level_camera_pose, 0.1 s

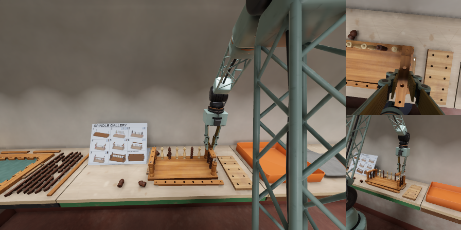R 243 448 641, -3 100 0, 100 3 -1, 27. Base. Head -21 20. Camera 1482, 0 34 94, 100 0 0
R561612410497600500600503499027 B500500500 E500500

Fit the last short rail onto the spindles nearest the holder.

R564615411500600500600500503000
